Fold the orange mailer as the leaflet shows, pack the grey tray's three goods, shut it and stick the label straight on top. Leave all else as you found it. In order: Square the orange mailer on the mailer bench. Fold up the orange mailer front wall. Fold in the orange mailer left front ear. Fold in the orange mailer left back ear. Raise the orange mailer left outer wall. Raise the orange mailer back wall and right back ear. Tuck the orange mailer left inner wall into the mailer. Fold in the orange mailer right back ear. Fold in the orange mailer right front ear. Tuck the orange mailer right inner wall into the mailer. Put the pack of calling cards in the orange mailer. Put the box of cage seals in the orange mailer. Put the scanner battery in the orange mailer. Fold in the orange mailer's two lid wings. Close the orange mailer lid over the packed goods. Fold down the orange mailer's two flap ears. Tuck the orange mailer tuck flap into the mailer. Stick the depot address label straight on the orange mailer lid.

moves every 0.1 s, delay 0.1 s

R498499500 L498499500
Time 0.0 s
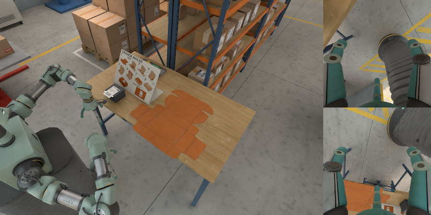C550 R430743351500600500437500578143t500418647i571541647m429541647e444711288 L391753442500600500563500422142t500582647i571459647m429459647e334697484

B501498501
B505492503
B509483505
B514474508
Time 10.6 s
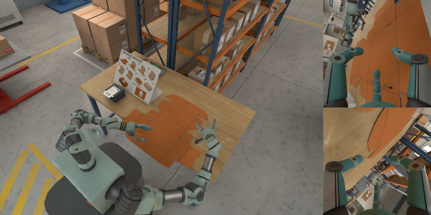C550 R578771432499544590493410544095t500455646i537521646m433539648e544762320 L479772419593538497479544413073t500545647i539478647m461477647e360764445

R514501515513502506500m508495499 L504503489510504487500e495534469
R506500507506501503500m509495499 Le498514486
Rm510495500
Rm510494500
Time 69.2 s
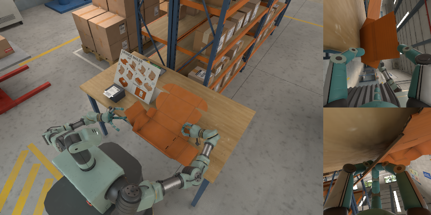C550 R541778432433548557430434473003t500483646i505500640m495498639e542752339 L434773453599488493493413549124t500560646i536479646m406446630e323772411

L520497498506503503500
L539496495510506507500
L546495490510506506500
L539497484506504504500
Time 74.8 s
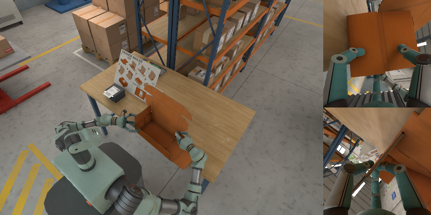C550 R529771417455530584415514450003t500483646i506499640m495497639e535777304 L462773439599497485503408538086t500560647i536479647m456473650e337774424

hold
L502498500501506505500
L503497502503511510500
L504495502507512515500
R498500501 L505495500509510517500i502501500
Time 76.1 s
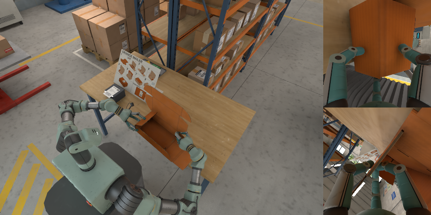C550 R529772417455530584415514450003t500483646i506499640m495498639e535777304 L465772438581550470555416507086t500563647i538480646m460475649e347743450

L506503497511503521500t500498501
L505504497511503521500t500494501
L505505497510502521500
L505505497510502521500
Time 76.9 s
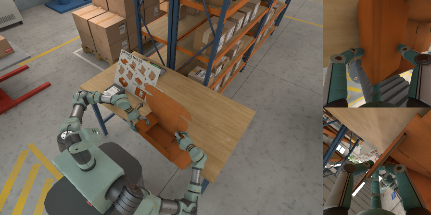C550 R529772417455530584415514450003t500483646i506499640m495498639e535777304 L468776437542589482588455485084t500560647i536479646m460474649e374730460

L502505498506501515500
L501503499t500499499i499501501
L499501499501500502500t500499498i498502501
Lt500500498i498503501
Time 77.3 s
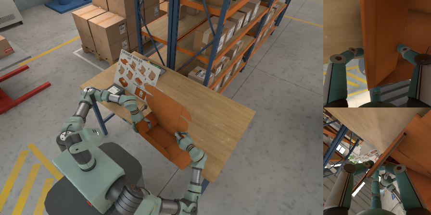C550 R529772417455530584415514450003t500483646i506500640m495498639e535777304 L469778437525596489595473481084t500560647i536478646m460474649e386724461

Lt500502499i497504500
Lt500502501
Lt500481502i496504499
Lt500476502i496504498
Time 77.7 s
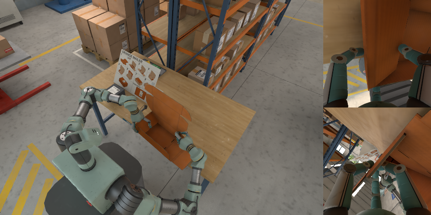C550 R529772417455530584415514450003t500483646i506499640m495498639e535777304 L468779437525596490595474482085t500562645i536479647m460474649e386724461

L500501499t500480501i495504498m503501500
Lt500493500i495504497m506503499
Lt500499500i495504498m507502499
Lt500502501m506501500
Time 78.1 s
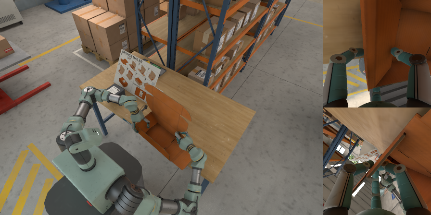C550 R529772417455530584415514450003t500483646i506499640m495498639e535777304 L469779437524596490595474482072t500544648i536479646m461474649e386724461

Li495504501m506499500
hold
hold
hold
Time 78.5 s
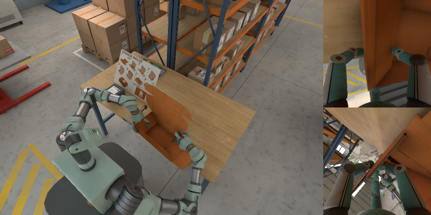C550 R529772417455530584415514450003t500483646i506499640m495498639e535777304 L469779437524596489595474482074t500547649i536479646m462473649e386724461

L501502499502501506500
L502505499504501512500
L503506498506501516500
L503506498506500516500
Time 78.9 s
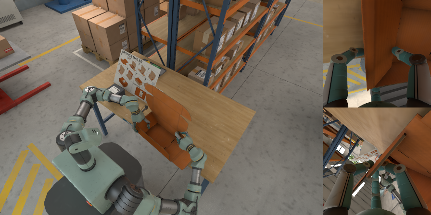C550 R529772417455530584415514450003t500483646i506499640m495498639e535777304 L469779437518598492596480480074t500547649i536480647m462473649e390722461

L502504498505500511500
hold
hold
hold
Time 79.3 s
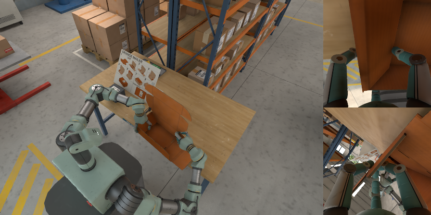C550 R529772417455530584415513450003t500483646i506500640m495498639e535777304 L469781436504600498598496480074t500547649i536479647m463472649e400718459

Lt500484498i500501500
Lt500478499i501501499
Lt500482500
Lt500494501i499503498m506503499
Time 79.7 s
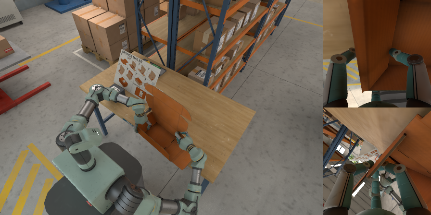C550 R529772417455530584415514450003t500483646i506500640m495498639e535777304 L469781436504600498598496480068t500536648i537478647m463471649e400718459

Lt500501501i498504499m507503499
Lt500503501i497506500m507502500
Li495506501m506501500
hold
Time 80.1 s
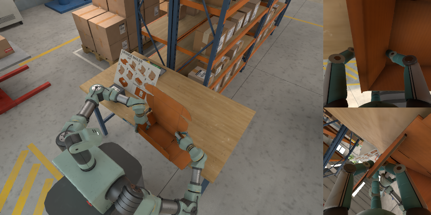C550 R529772417455530584415514450003t500483646i506500640m495498639e535777304 L469781436503600498598496480065t500532650i538479646m465471648e400718459

hold
hold
Lt500479497i496500499
Li495500499
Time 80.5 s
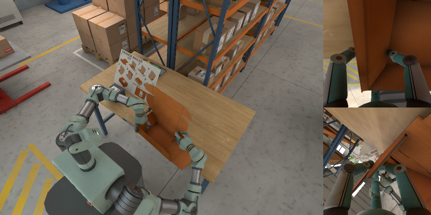C550 R529772417455530584415514450003t500483646i506500640m495498639e535777304 L469781436503600498598496480065t500533650i538479647m465471649e400718459

Lt500483497i493501498m506502499
L499500500t500498500i492503498m508503499
Lt500503501i491505498m508502499
Li490507498m508501499
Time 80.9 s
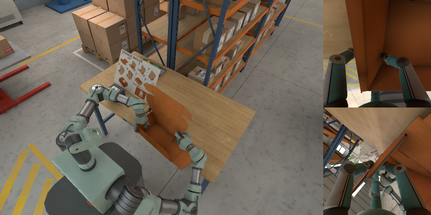C550 R529772417455530584415513450003t500483646i506500640m495498639e535777304 L469781436503600498598496480054t500517649i537477646m465470649e400718459

Lt500503501i490509499m509500499
hold
hold
Li500501500
Li499501500
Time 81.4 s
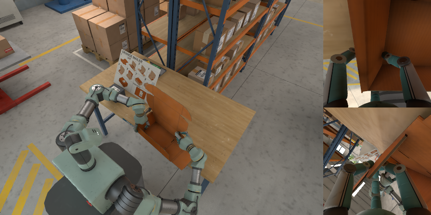C550 R529772417455530584415514450003t500483646i506500640m495498639e535777304 L469781436503600498598496480056t500521650i536479647m467469649e400718459

hold
Lt500499500i496503500m506503500
Lt500483495i493504499m506502499
Lt500472486i491506498
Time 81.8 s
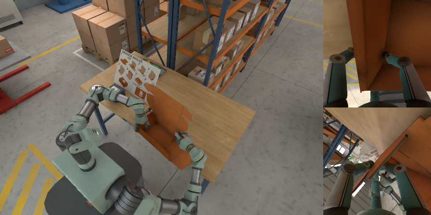C550 R529772417455530584415514450003t500483646i506500640m495498639e535777304 L469781436503600498598496480057t500521650i538478647m468468649e400718459

Lt500476488i489507498m507502499
Lt500490494i488508498m510504498
Lt500497498i486511497m510503498
Lt500499500i484513497m510502498
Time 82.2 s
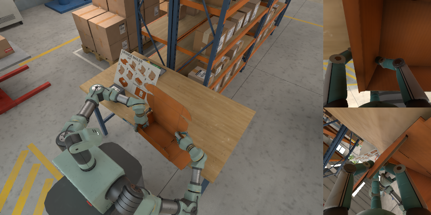C550 R529772417455530584415514450003t500483646i505500640m495498639e535777304 L469781436503600498598496480045t500502642i538477647m469468648e400718459

Lt500499500m510500498
hold
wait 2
Lt500484488i497502499
Lt500483487i496502498
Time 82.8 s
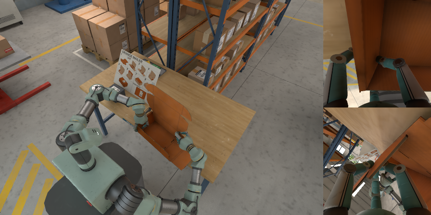C550 R529772417455530584415514450003t500483646i505500640m495498639e535777304 L469781437503600498598496480045t500504644i537478647m470466648e400718459

Lt500485489i494504498
Lt500494496i489508498m509505499
Lt500498499i485512498
Li485514497m509506498
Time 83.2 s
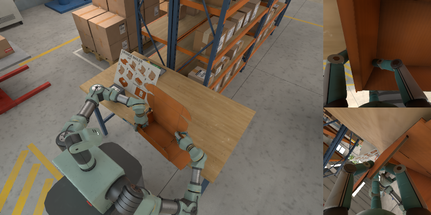C550 R529772417455530584415513449003t500483646i505500640m495498639e535777304 L469781436504600498598496480049t500495638i540475646m472464648e400718459

Li484515497
hold
hold
Lt500494496i494503500
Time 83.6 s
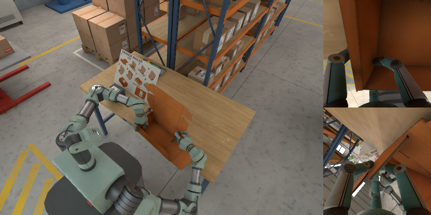C550 R529772417455530584415514450003t500483646i505500640m495498639e535777304 L469781436504600498598496480046t500497639i541477647m473466647e400718459

Lt500483487i490505499
Li485507498
Lt500485489i482510497m508506498
Lt500490492m508508498
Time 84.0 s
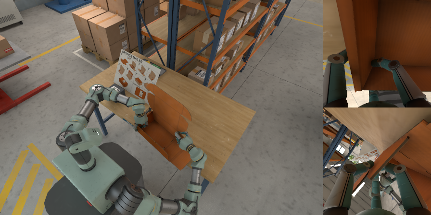C550 R529772417455530584415513449002t500484646i505500640m495498639e535777304 L469781436504600498598496480052t500491636i541475647m474464647e400718459

Lt500493494i482512497m509508498
Li483513497m510508498
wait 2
Lt500489490i491507499
Lt500485486i486510498
Lt500482483i483512497
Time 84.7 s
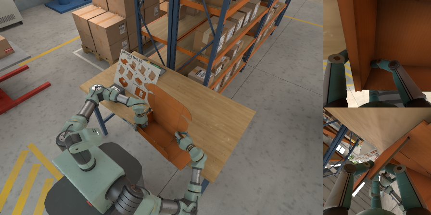C550 R529772417455530584415513450002t500484646i505500640m495498639e535777304 L469781436504600498598496480052t500489635i541476647m474465647e400718459

Lt500481481i482513497
Lt500484482i483513496
Lt500492490i482513496
L499499499499501500500
hold
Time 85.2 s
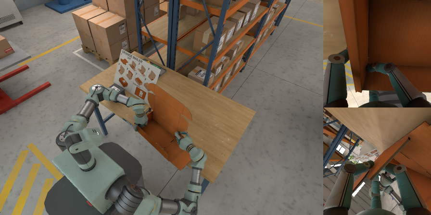C550 R529772417455530584415514450003t500484646i505500640m495498639e535777304 L469781436503600498598496480059t500479627i541476647m474465647e400718459

hold
Lt500502500i496502500m507505499
Lt500501500i499501500m502502500
Li500499500m499499500
Lt500501500i501499500m498498500
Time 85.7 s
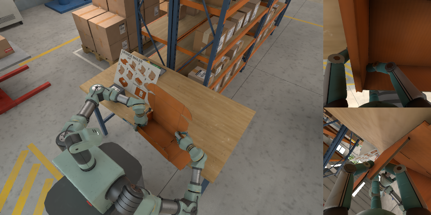C550 R529772417455530584415514450003t500484646i505500640m495498639e535777304 L469781436503600498598497480058t500480627i542476647m474466647e400718459

Lt500503500i502499500m497498499
Lt500504501i503499500m496498500
Lt500528513i511495500m488502500
Lt500546517i517491500m482501500
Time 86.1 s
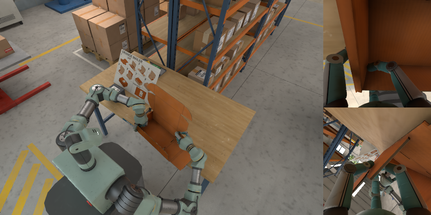C550 R529772417455530584415513450003t500484646i505500640m495498639e535777304 L469781436503600498598496479061t500484628i545474647m470463647e400718459

Lt500546514m484502499
Lt500533506i506496499m490505499
L498499500t500521503i499500500m498507500
Lt500510500i496502500m502507500
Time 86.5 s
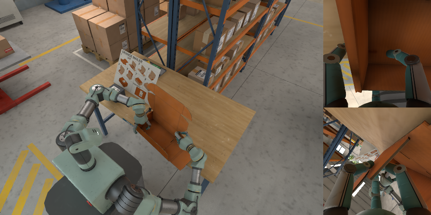C550 R529772417455530584415513450003t500484646i505500640m495498639e535777304 L469781436503600497598496479091t500536647i559466647m452468647e400718459

Lt500506500i495503500m505505500
Li494503500m506504500
Li494504500m506504500
Li494504500
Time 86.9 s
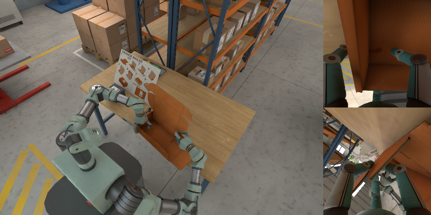C550 R529772417455530584415513450003t500484646i505500640m495498639e535777304 L469781436503600497598496479087t500544647i553469647m457475647e400718459

Li494504500
L499494499i494503500
L497486499i494503500
L496478498i494503500
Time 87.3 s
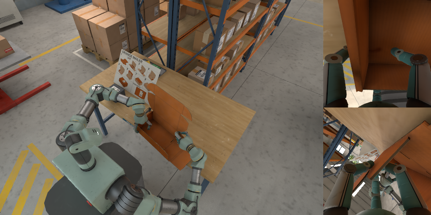C550 R529772417455530584415513450003t500484646i505500640m495498639e535777304 L469781436503600497598496479079t500545647i546474647m460477647e400718459

L495475497i494503500
L495470496500499500500
L494461495500498500500i497502500
L495461494500493500500i497502500
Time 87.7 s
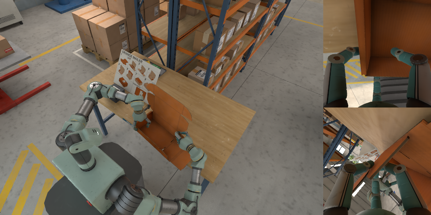C550 R529772417455530584415514450003t500484646i505500640m495498639e535777304 L467771436503600498598496480076t500545647i541476647m460477647e399713460

L497473496500487501500
L499487498500481501500
L501493501500479501500i500500499
L501494501500478500500i501500500
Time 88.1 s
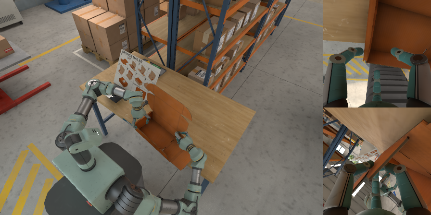C550 R529772417455530584415514450003t500484646i505500640m495498639e535777304 L467762434503600498600497493074t500545647i538478647m460477647e399707459

L501494501500479500500i501500500
L500494500500479501500
L501494500500479501500
L501494500500478500500
